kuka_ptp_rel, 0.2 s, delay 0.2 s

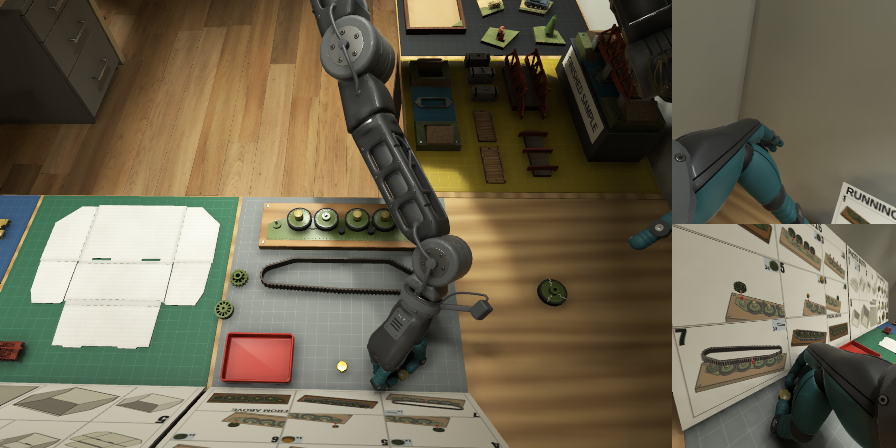R joints 64 -12 -63 15 7 -57 109, 769 -79 -2, 32 14 -94, 57 -82 7, 11, tips 17 29 106, 18 65 108, 7 44 75, -10 40 66. L joints 57 21 -29 90 15 -72 86, 751 165 371, 59 -51 -63, -73 -67 -15, 96, tips 15 12 123, 21 -106 124, 4 -106 125, -13 -107 122. Torso joints 496. Base. Camera 926 -165 748, -52 -3 -86, -2 100 -2

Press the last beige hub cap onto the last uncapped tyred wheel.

R: GRIP(3.3)
R: SET_index({index_x 0.0, index_y -1.1, index_z 0.1})
